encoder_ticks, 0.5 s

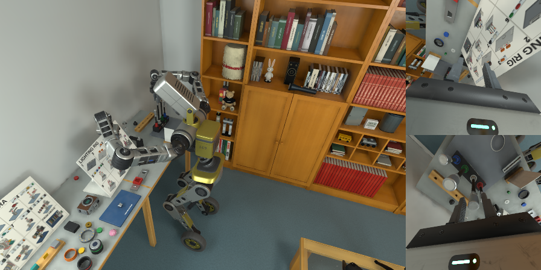R joints 126 57 -114 92 -71 96 152, 452 -326 274, 0 0 -100, -87 50 0, 35. L joints 129 57 -110 99 -57 82 -31, 443 224 315, 11 -33 -94, 95 32 0, 45. Torso joints 324. Base. Camera -389 1094 1227, 24 -75 -62, -94 -33 3
3482,2693,746,3092,1242,3140,3778,35,3517,2698,793,3179,1396,2983,1698,45,324,0,0,2048

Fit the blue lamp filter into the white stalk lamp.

3500,2677,761,3072,1258,3173,3766,46,3516,2698,793,3180,1395,2982,1698,45,324,0,0,2048
